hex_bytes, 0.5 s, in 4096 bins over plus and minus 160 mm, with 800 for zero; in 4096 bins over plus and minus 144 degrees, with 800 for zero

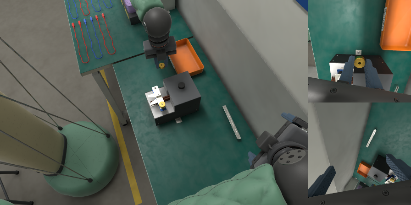R 223 507 160, 18 80 57, -58 56 -60, 110. L -35 679 527, 0 100 0, 99 0 15, 23. Base. Camera 836, -8 88 46, 100 10 0

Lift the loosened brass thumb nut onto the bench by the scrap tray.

80080080080080080000094889AA108027FBACFFF6800800800
